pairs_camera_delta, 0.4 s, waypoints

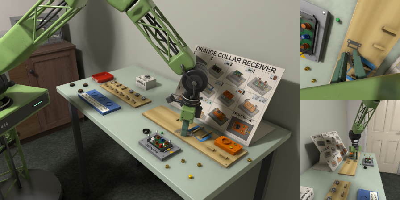R 131 132 1008, -10 87 48, 26 -45 86, 17. Camera 1410, -1 -89 -46

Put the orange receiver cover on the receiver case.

position x=-6 y=-26 z=-9 rotation rx=-0.1 ry=-5.3 rz=-2.8 grip=-7
